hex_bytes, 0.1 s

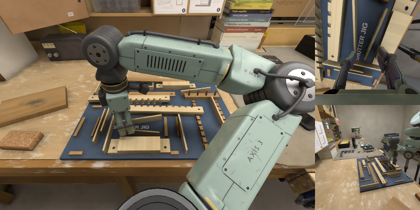R -108 351 282, 0 100 1, 27 1 -96, 58. Base. Head 0 44. Camera 432, 0 69 72, 100 0 0

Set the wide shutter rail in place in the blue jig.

85D8C38057FF80C8D684F800800800800800
